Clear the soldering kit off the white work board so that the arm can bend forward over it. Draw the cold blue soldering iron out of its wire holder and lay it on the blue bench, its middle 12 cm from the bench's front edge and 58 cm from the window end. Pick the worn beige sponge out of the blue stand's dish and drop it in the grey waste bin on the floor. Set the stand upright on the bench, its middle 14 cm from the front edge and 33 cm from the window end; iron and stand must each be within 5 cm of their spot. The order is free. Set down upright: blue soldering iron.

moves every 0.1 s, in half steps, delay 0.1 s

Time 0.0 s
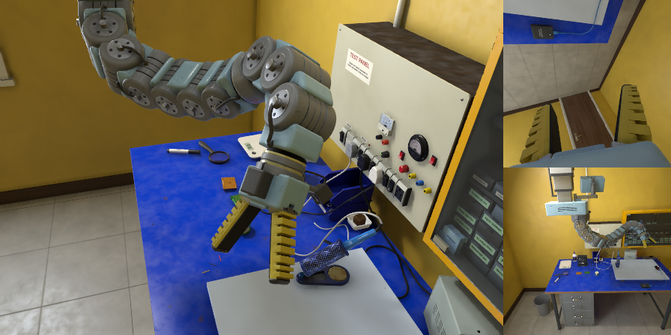C534 R500608342468575442566474430092e490578424

hold
R500498500
R500486500e500486500
R500472500e500472500
R500460500e500462500
R500452500e500456500
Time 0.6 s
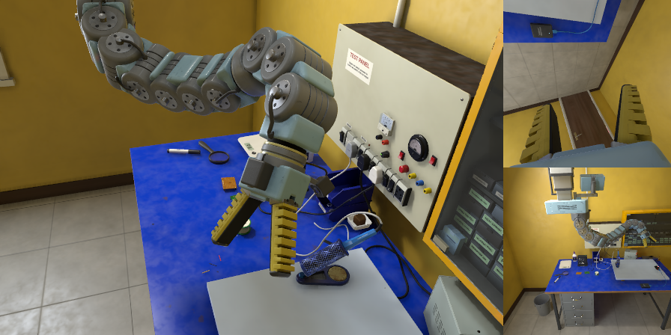C534 R500602342468575442566474430092e490573424

R500456500e500456500
R500458500e500456500
R500456500e500456500
R500460500e500460500
R500462500e500462500
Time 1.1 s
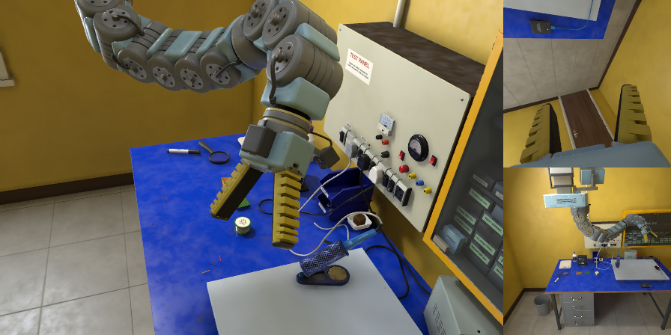C534 R500590342468575442566474430092e490561424

R500462500e500462500
R500462500e500462500
R500462500e500460500
R500460500e500458500
R500458500e500458500
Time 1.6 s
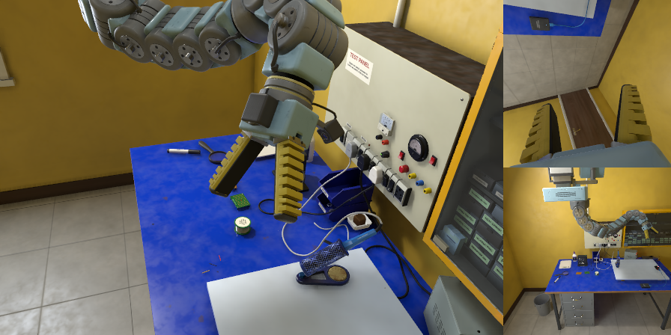C534 R500578342468575442566474430092e490550424

R500464500e500462500
R500474500e499470503
R500488500
hold
hold
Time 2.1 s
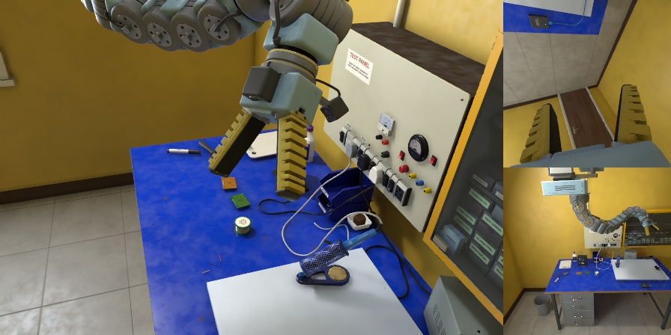C534 R500574342468575442566474430092e490544424

hold
hold
hold
B507500500
B521499500
B534498500
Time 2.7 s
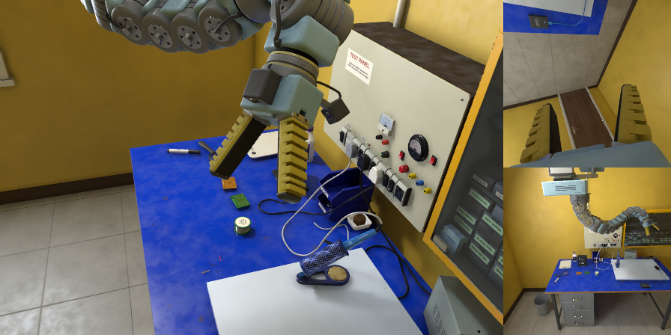C534 R501574339469575442566474430092e491544421

B537499500
B529499500
B514499500
hold
hold
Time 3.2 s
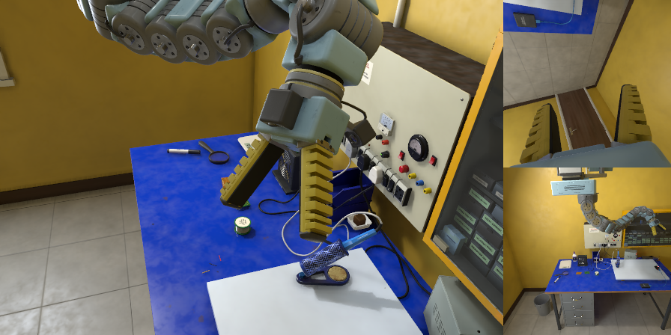C534 R505574327468575443566474430092e495544409

hold
hold
hold
hold
R505512511501504494500
R513526523505506489500
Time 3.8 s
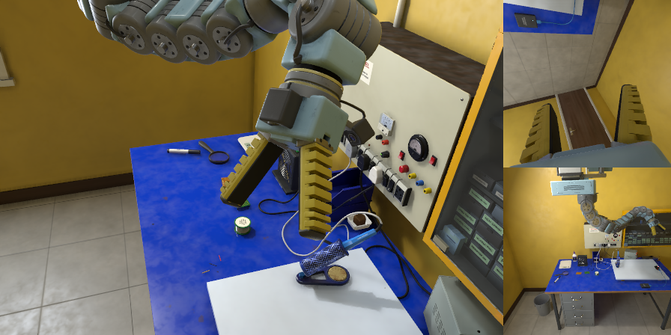C534 R505574327469576443566474429092e495544410

R522546540508510483500
R528558553508516476500
R532568563510518472500
R533570564510518472500
R533574567510516472500
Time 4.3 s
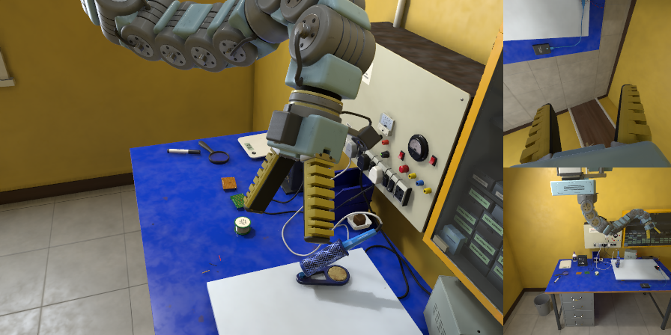C534 R512591343480586453548467419092e497553419

R535570566508516473500
R533572567509514474500
R533570567507512474500
R530570569507512474500
R531568571508510476500
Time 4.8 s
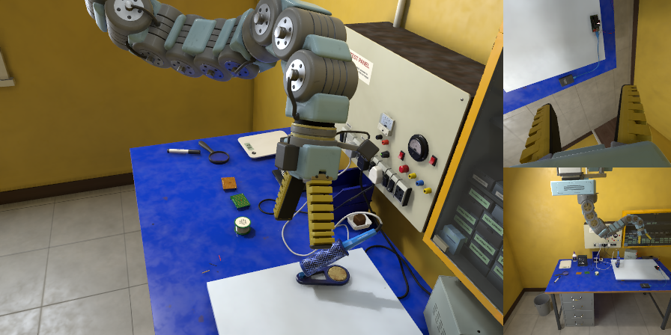C534 R521611361498592461527463411092e497564435

R530568574509508477500
R527566573510506479500
R526566574511504481500e488542558
R525566577510502479500e485548556
R525564577510502479500e481546558
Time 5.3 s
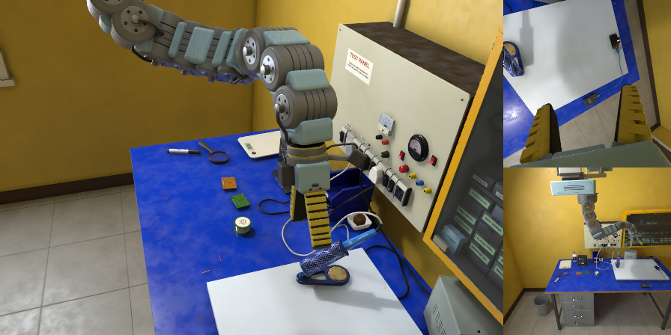C534 R528627380513594469516467407092e494575452

R523562578511500481500
R523562581512498482500e478538553
R523560581514500481500e474540551
R520558580515500480500e472532552
R519556581515500480500e473532547
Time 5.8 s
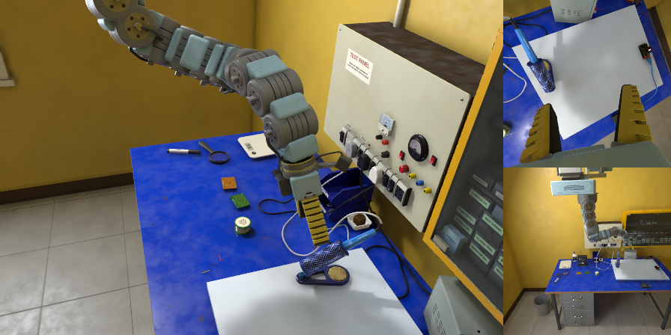C534 R534645402530593480510476403092e487586467

R517558587518500481500e472534545
R516554585519500482500e475528541
R514552582520500484500
R512544576520502484500
R508534559518502488500
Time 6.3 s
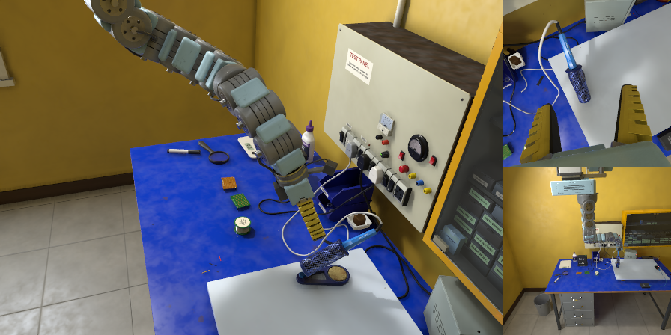C534 R539660425546589496507492401092e481593477

R505524540512502492500
R504510517505500497500
hold
hold
hold
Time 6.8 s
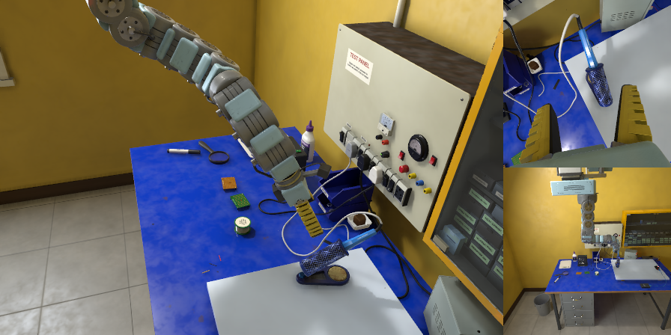C534 R540664432550587503506500400092e480594479

R517504496501498497491
R538506492501496494469
R561506483502492492500
R575508479501490490474
R575512483501490490500
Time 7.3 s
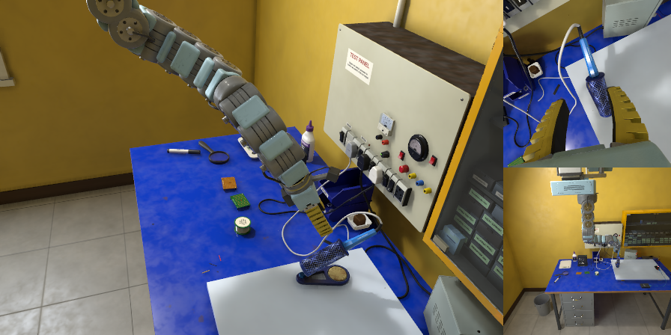C534 R550666430553585506510500401058e483596469

R568518486501492490500e506522431
R561526490502494492496e503526433
R552534494501496494500e507520435
R544540502e509512441
R533536502501500497500
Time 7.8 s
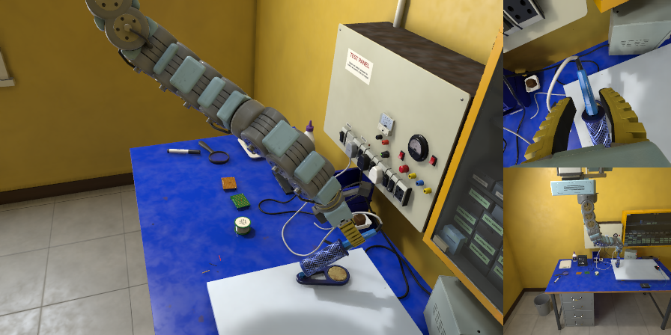C534 R567674428557582510517500401042e486601449

R519528504501500497477
R509512499
hold
hold
R500500500
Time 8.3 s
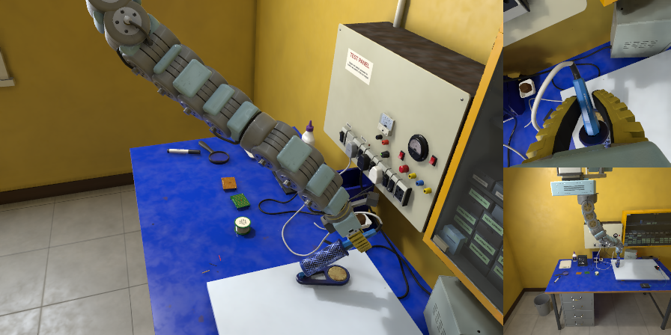C534 R571679428558581510516500401021e488600444

R500500500500500500479
hold
hold
hold
hold
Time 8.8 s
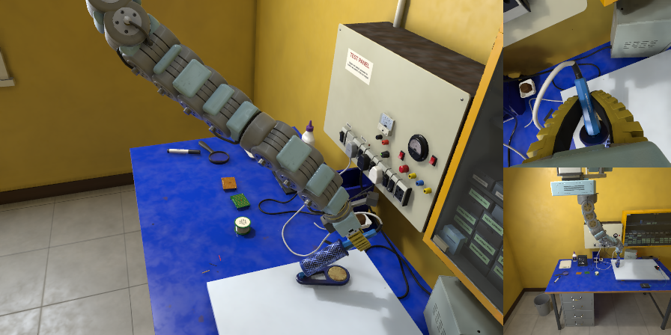C534 R571679428558581510516500401013e488600444

hold
R514490503501500497500
R531476506502498492500
R544462509501498487500
R544454509503498483500
